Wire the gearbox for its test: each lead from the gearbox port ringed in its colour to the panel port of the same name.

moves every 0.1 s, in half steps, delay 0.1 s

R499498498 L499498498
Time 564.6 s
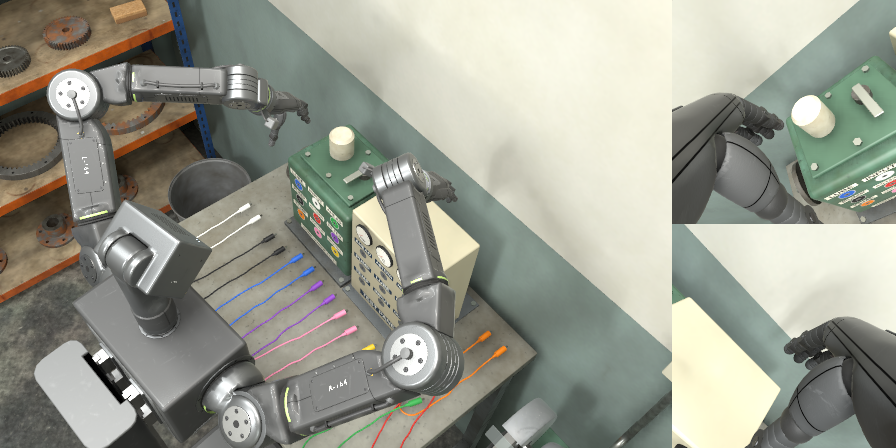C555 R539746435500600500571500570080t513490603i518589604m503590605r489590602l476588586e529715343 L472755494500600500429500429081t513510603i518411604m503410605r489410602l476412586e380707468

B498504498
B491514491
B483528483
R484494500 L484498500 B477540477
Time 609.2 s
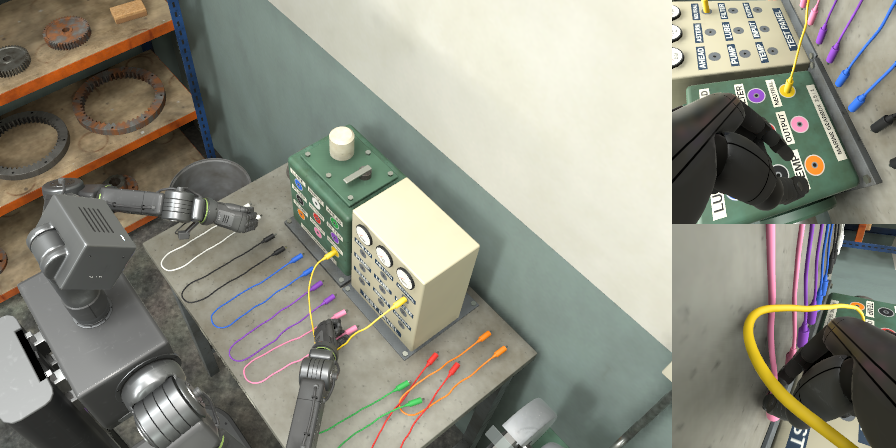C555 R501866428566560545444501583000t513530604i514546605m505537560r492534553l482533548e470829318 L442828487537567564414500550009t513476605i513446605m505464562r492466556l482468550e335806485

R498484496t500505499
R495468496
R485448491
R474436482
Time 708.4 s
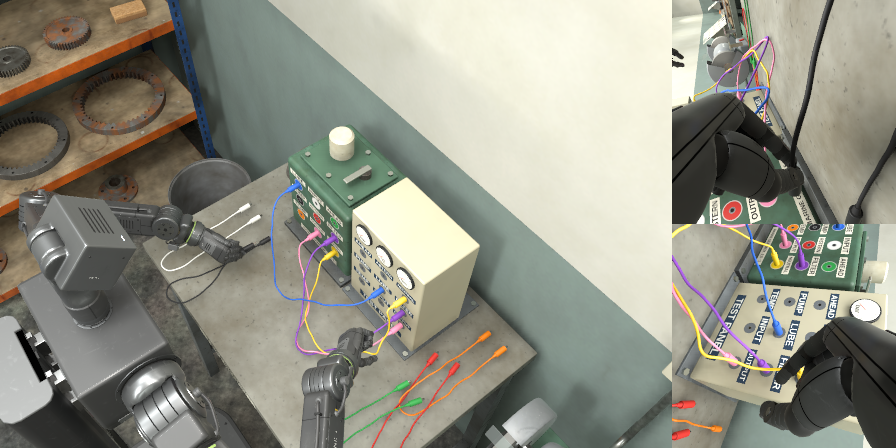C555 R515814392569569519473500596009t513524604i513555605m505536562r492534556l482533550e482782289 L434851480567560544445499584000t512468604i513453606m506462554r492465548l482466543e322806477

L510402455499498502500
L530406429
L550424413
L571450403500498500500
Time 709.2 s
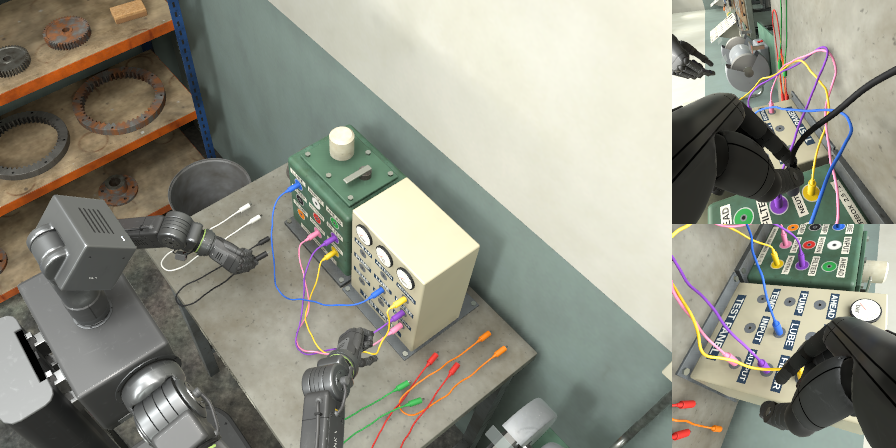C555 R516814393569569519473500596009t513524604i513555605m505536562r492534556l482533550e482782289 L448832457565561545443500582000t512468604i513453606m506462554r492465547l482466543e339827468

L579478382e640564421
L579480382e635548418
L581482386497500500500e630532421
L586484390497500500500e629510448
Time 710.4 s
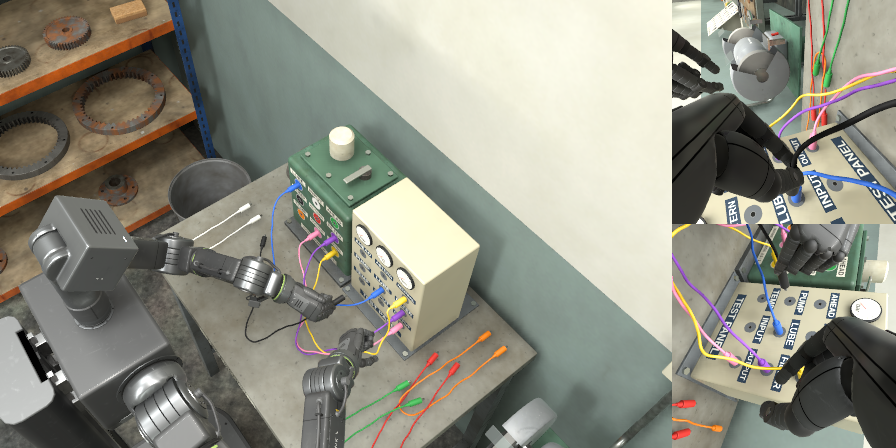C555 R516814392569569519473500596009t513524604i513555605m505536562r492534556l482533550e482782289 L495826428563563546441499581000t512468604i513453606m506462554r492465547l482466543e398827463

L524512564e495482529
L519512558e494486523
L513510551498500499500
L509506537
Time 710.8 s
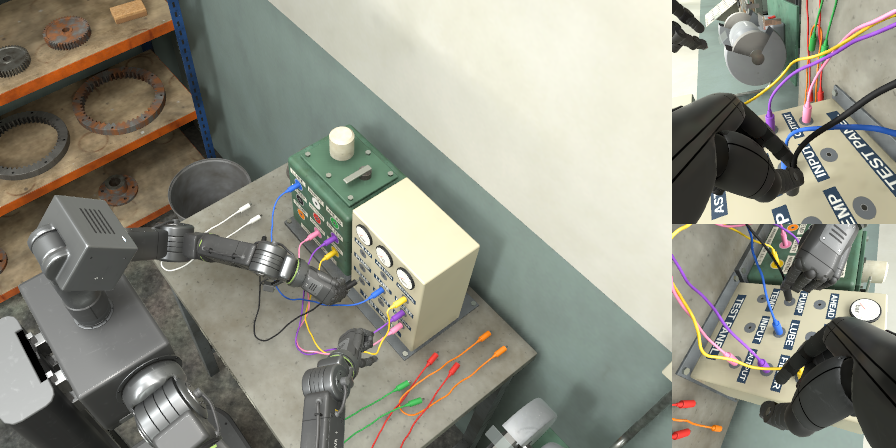C555 R516814392569569519473500596009t513524604i513555605m505536562r492534556l482533550e482782288 L501828438562563547441499580000t512468604i513453606m506462554r492465547l482466543e398823468

hold
hold
hold
hold
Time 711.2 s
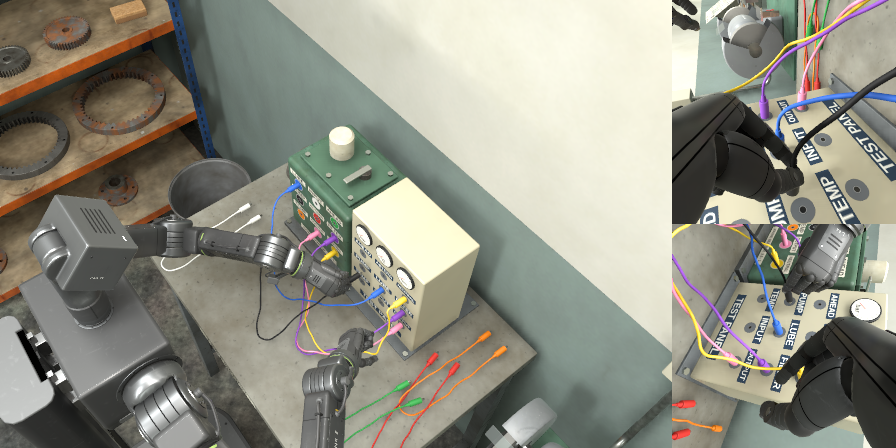C555 R516814392569569519473500596009t513524604i513555605m505536562r492534556l482533550e482782288 L502829443563563546441500581000t512468604i513453606m506462554r492465547l482466543e397822470

L495504509
L494508518
L493510522
L494508518
L497504513
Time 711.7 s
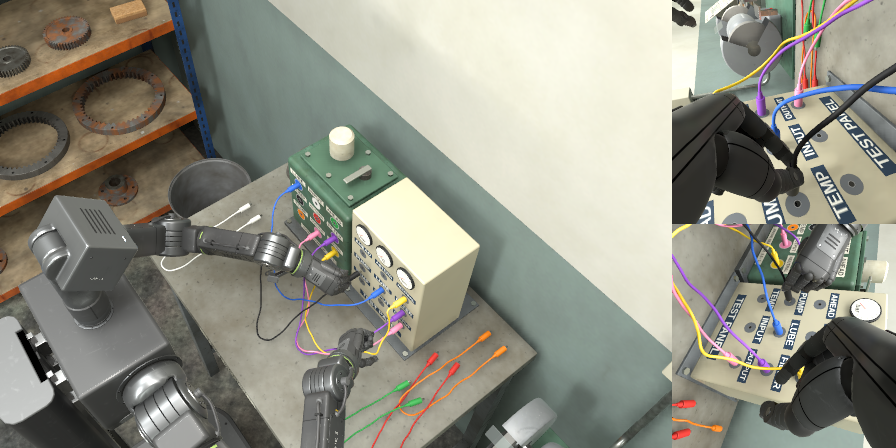C555 R516814392569569519473500596009t513524604i513555605m505536562r492534556l482533550e482782288 L502830445563563546441500581000t512468604i513453606m506462554r492465547l482466543e396822471

hold
L501498506
L502498504
L504498505
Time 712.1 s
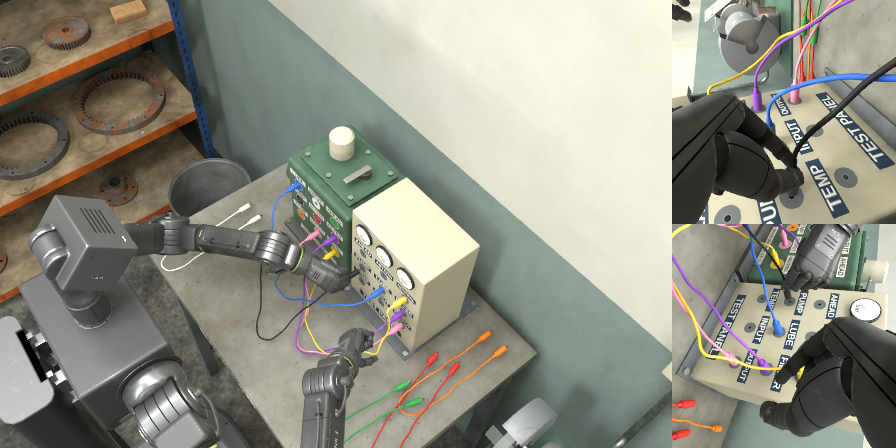C555 R516814392569569519473500596009t513524604i513555605m505536562r492534556l482533550e482782288 L502831447563563546441500581000t512468604i513453606m506462554r492465547l482466543e396822471

L504498505
L504498505
L505498506
L507498508502500497500
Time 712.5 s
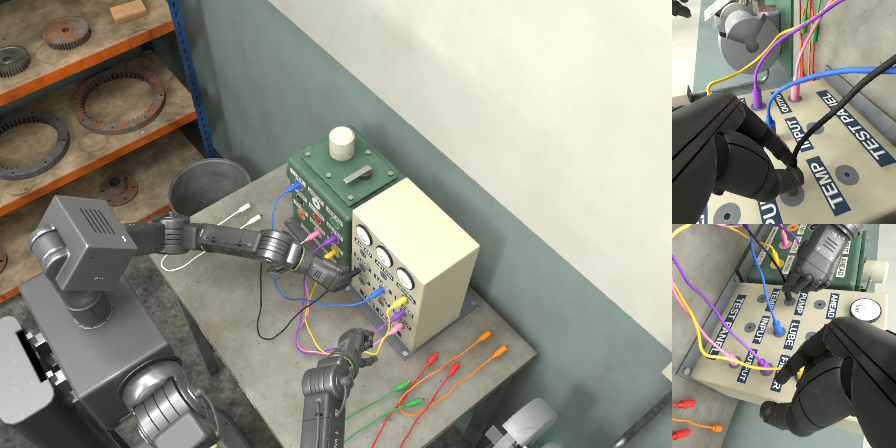C555 R516814392569569519473500596009t513524604i513555605m505536562r492534556l482533550e482782288 L503831447563563546441500581000t513468604i513453606m506462554r492465547l482466543e396821472

L508500509506500492500
L509500512509500489500
L511502516510500487500
L512504520509500489500
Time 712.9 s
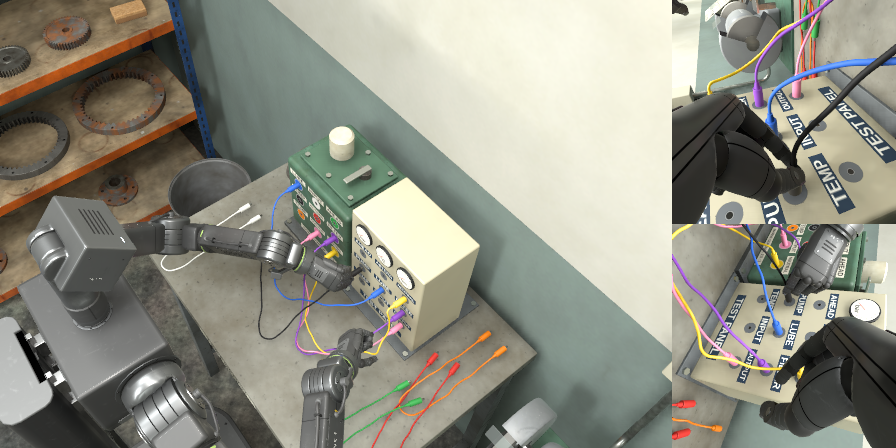C555 R515814392570569520473500596009t513524604i513555605m505536562r492534556l482533550e482782289 L504831448565560547441500581000t514469604i513453606m506462554r492465547l482466543e396821471

L514504521509498489500
R500500503 L514502521
hold
hold
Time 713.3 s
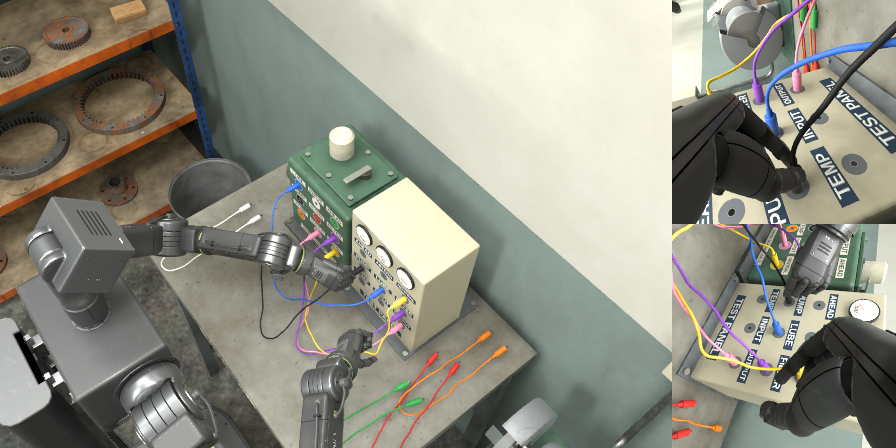C555 R515814392570569520473500596009t513524604i513555605m505536562r492534556l482533550e482782289 L505831449568554550441500581000t515469604i513453605m506462554r492465547l482466543e395822471

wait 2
L504502511
L499502504
L496500499
L492500494
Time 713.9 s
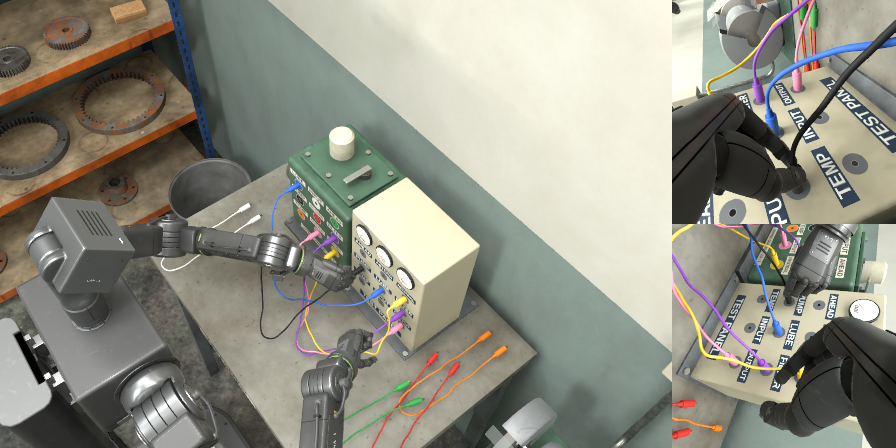C555 R515814392570569520473500596009t513524604i513555605m505536562r492534556l482533550e482782289 L505831449568553550441500581000t514469604i513453606m506462554r492465547l482466543e395823471

hold
hold
L492498497
hold
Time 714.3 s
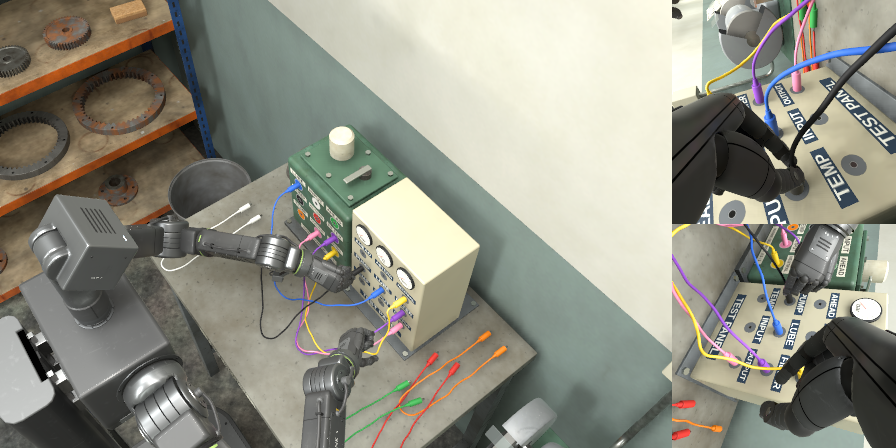C555 R516814393569569519473500596009t513524604i513555605m505536562r492534556l482533550e482782289 L505831448568553550440500580000t513469604i513453606m506462554r492465547l482466543e395823470

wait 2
Lt501492497i501508497r500500501
Lt501498499i501502499m500501503r500501503l501501503
Lt500505500i499495500m500502505r500502504l501502504
Lt500507500i499493500m499501505r500501506l500501505
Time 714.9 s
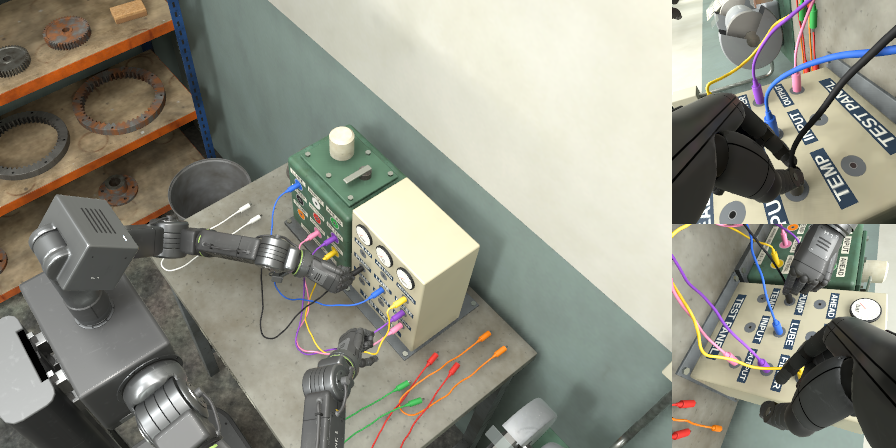C555 R516814392569569519473500596009t513524604i513555605m505536562r492534556l482533550e482781288 L504831448568553551440500580000t512469604i513453606m506463554r492465549l482466544e394824470

Lt500507500i499492500
Lt500504500i499496500m500500502r500500503l500500502
Li500498500m500500502r500500502l500500502
Lm500500502
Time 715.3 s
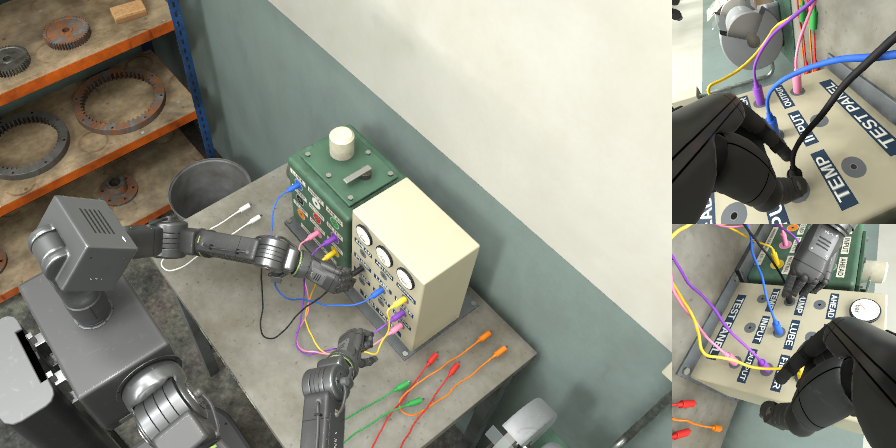C555 R516814392569569519473500596009t513524604i513555605m505536562r492534556l482533550e482781288 L504831448568553551440500580009t512476604i513445605m505464560r492466555l482467549e394824470

Lm500500502
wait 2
Re496522502
Re491548505
Re483578512
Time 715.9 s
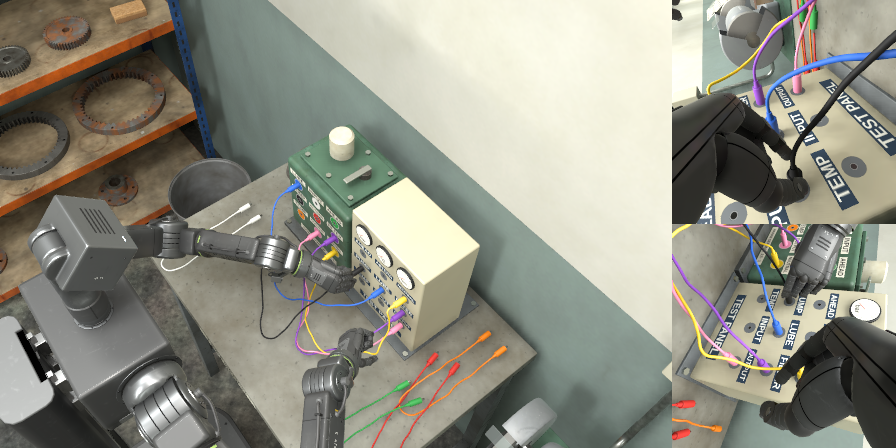C555 R516814392569569520473500596009t513524604i513555605m505536562r492534556l482533550e482782288 L504831448568553551440500580010t512476604i513445605m505464562r492466556l482467550e394824470

Re475600519
Re468616528
Re462626542
Re460628555
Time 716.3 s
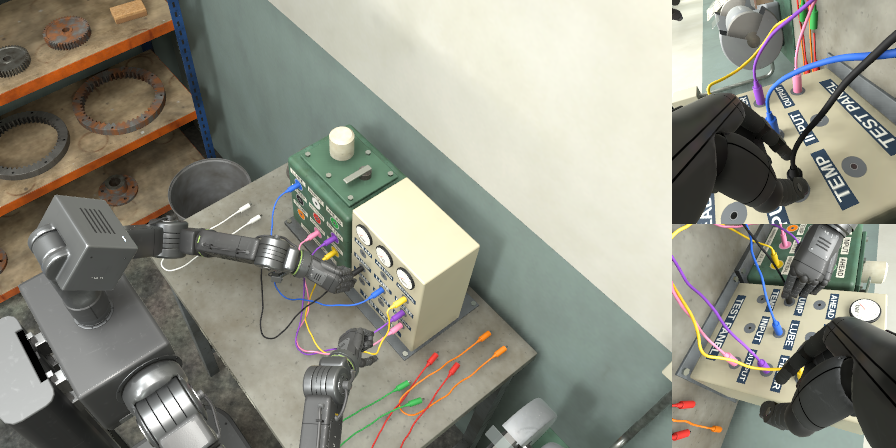C555 R516814392569569520473500596009t513524604i513555605m505536562r492534556l482533550e479796291 L504831448568553551440500580010t512476604i513445605m505464562r492466556l482467550e394824470

Re457622565
Re467588555
hold
hold
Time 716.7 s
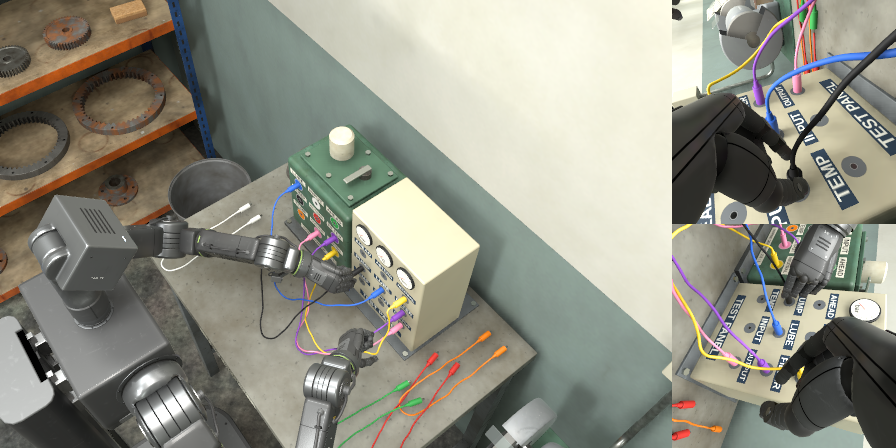C555 R516814392569569520473500596009t513524604i513555605m505536562r492534556l482533550e472815299 L504831448568553551440500580010t512476604i513445605m505464562r492466556l482467550e394824470

hold
hold
R505516494501498498500 L481486488
R514536485502496497500 L462472478
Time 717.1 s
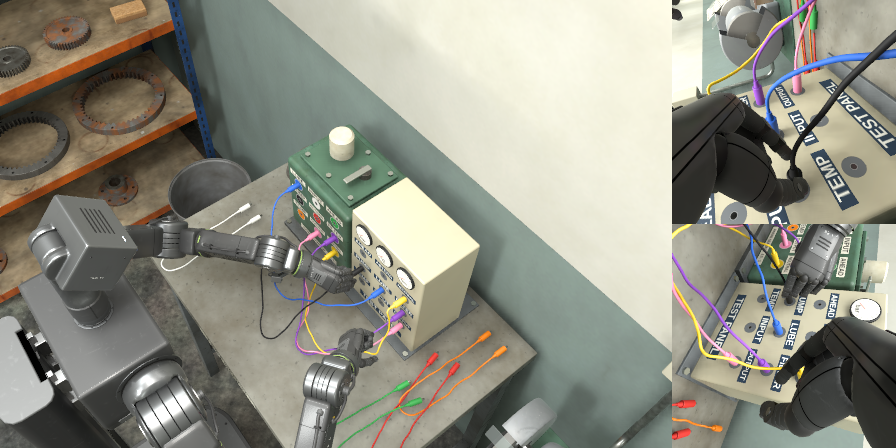C555 R516814392569569520473500596009t513524604i513555605m505536562r492534556l482533550e471818301 L504831448568553551440500580010t512476604i513445605m505464562r492466556l482467550e394824470

R527564475502492494500 L436456475499498502500
R536586467502488491500 L413450485498496503500
R544600460503486490500e452500460 L399454515495490504500
R546608457504484488500e460498466 L391462549494484505500
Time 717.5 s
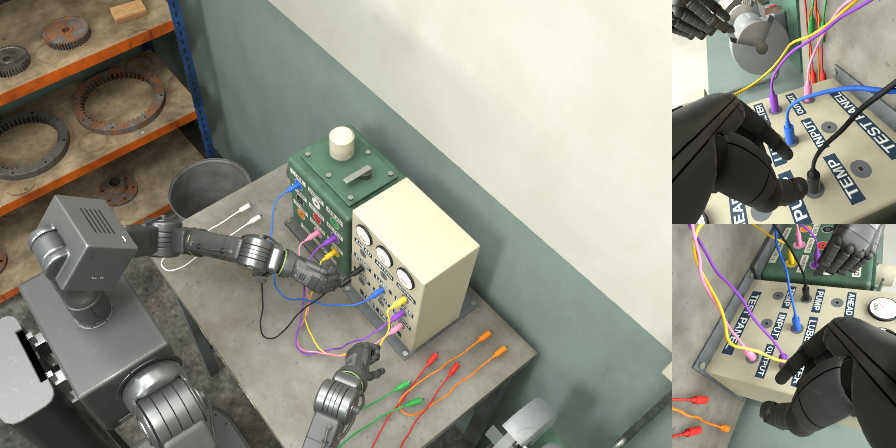C555 R521825388570567524468499595009t513524604i513555605m505536562r492534556l482533550e466818296 L494824445567554551440500580010t512476604i513445605m505464562r492466556l482467550e390825471

R548610458504486488500e471496475 L391468575492482507500
R548608461504486488500e485496486 L391470585491480508500
R547602473502490491500 L391472588490480510500
R545594484501492493500 L388472588491480511500
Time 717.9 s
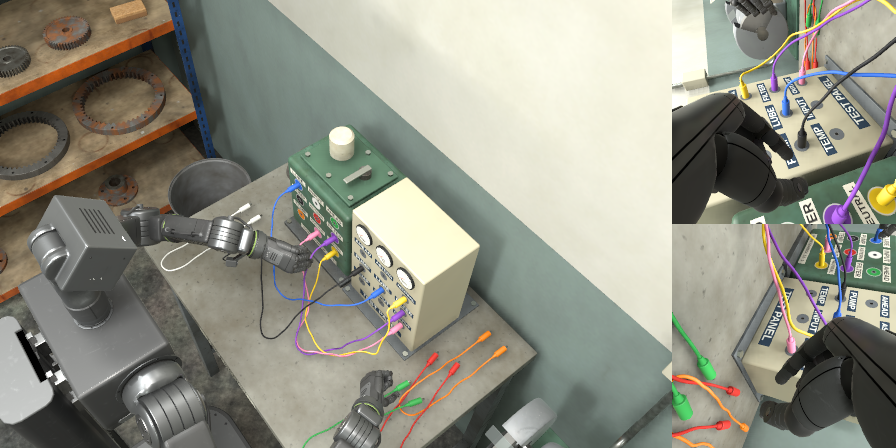C555 R529843382572562532460499591009t513524604i513555605m505536562r492534556l482533550e460817292 L476819456560559554432501573010t512476604i513445605m505464562r492466556l482467550e377823478

R540578498 L388474588493480509500
R532564505 L388474588493480509500
R518540506 L390474589491478508500e379432532
L392474586491480508500e376422525
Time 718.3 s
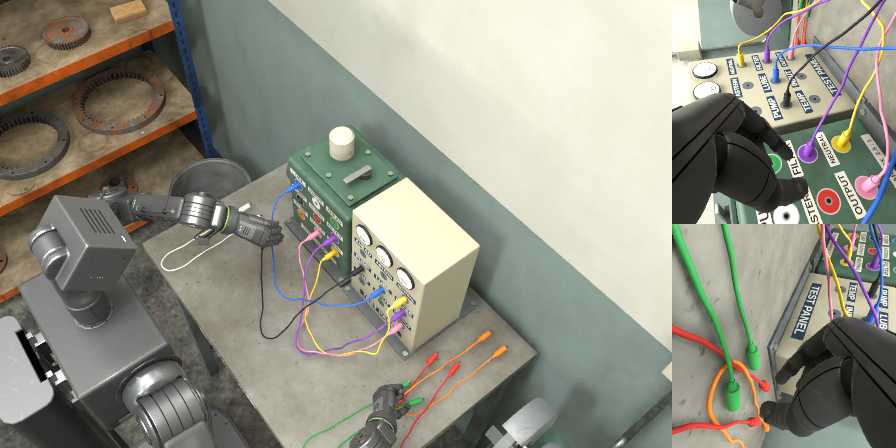C555 R535856382572560534457500590009t513524604i513555605m505536562r492534556l482533550e462820295 L459815471550565557424501565010t512476604i513445605m505464562r492466556l482467550e359815486

L407476574492482507500
L425480558495486506500
L453488537
L475494519
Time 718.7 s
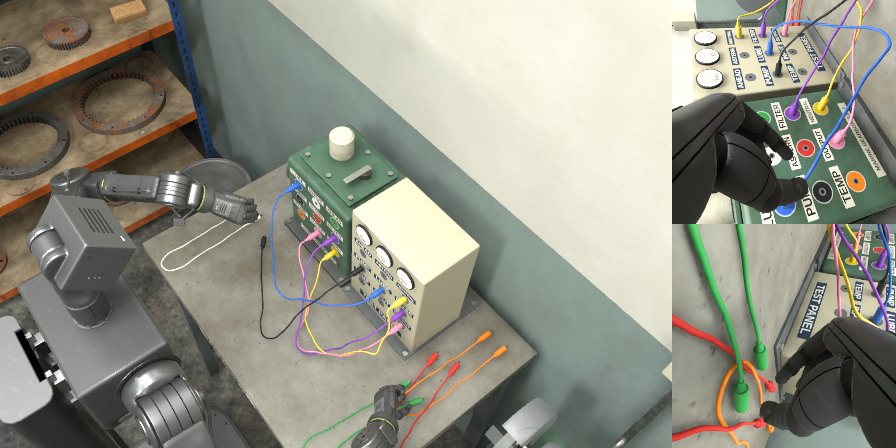C555 R536857382572560534457500590009t513524604i513555605m505536562r492534556l482533550e462821297 L444812482543569559419501558010t512476604i513445605m505464562r492466556l482467550e340803490

L491498505499498502500
L496498502
hold
R498498499
hold
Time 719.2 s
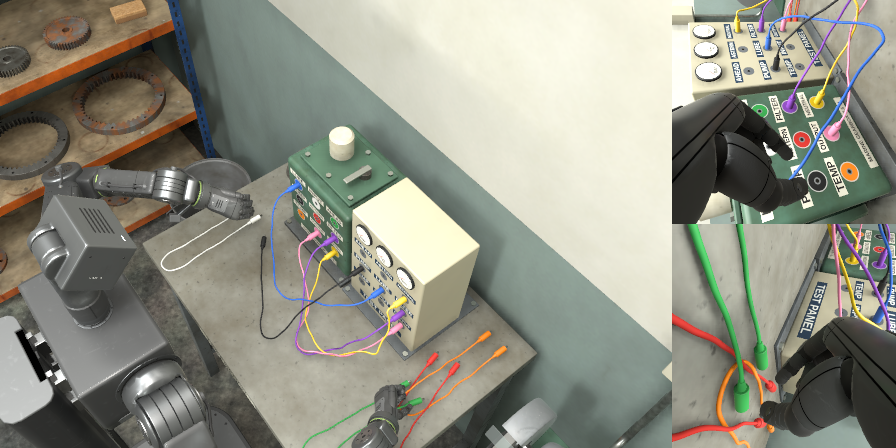C555 R536857382572560534457500590009t513524604i513555605m505536562r492534556l482533550e462821297 L442812484541570559418500557010t512476604i513445605m505464562r492466556l482467550e337799490

R503508500t500501500i500499500
R509524502t500504499i500496499m500500499r500500499
R510536503500502500500t500501500i500499500m500501500r499500500
R506542502t500501500
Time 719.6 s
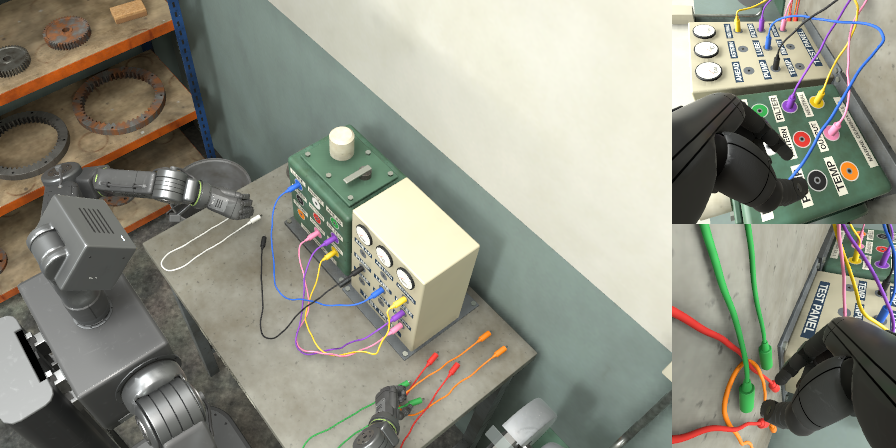C555 R537860382572560534457500590006t513526604i513553605m505536562r492534555l482533550e462822298 L442811484541569559418500557010t512476604i513445605m505464562r492466556l482467550e337799490

R502536501t501504499i501496499m500500499r500500499l500500499
R498526499t500500501i500500501m500500501r501500500l501500500
Rt500501500i500499500m500500501
Rt500505499i500495499m500500499r500500499l500500499
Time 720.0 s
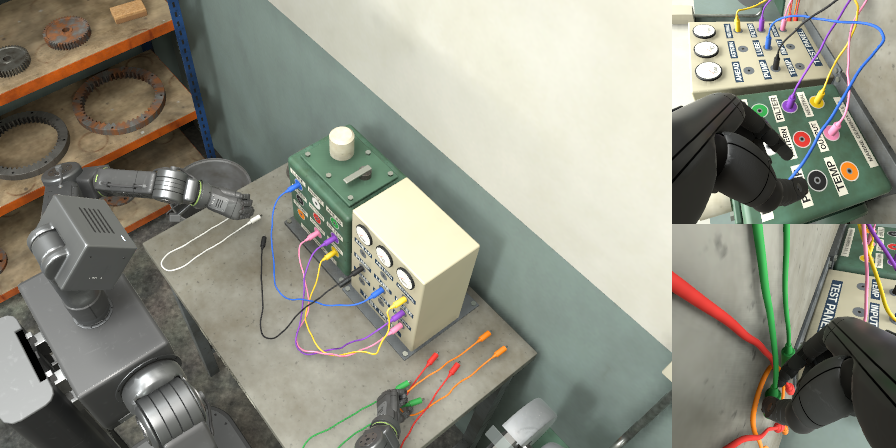C555 R538865383573560534458500591005t513527604i513552605m505537562r492534555l482533550e461824301 L442811484541569559418500557010t512476604i513445605m505464562r492466556l482467550e337799490

Rt500501500i500499500m500500499r499500500l500500501
R500500500t500504499i500496499m500500499r499500499l500500499
Rt500501501i500498501m500500501r500500501l500500501
Rt500502501
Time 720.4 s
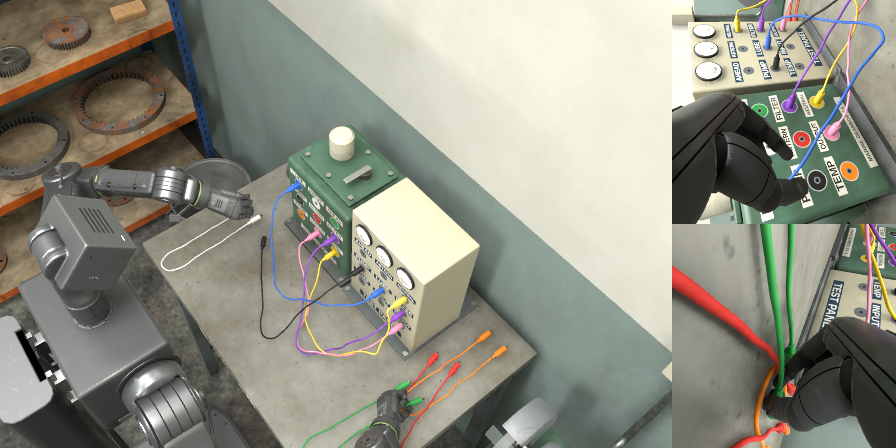C555 R538866383573560533458500591001t513530604i513550605m505537561r491534555l482533549e461825301 L442812484541570559418500557010t512476604i513445605m505464562r492466556l482467550e337799490

Rt500502501i501497501
Rt500504500i501494500
hold
Rt500506498i501492497m500500499r500500499l500500499
